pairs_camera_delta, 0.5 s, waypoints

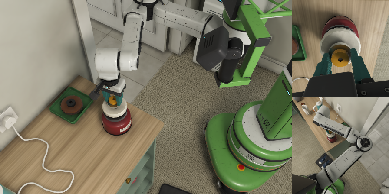R -123 9 1087, 0 56 83, 92 31 -21, 41. Base. Camera 1080, 0 -57 -82

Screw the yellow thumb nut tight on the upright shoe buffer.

position x=+0 y=+0 z=+1 rotation rx=+0.0 ry=+0.1 rz=+0.1 grip=-40 | base forward=+0 left=+0 turn_left=+0.0
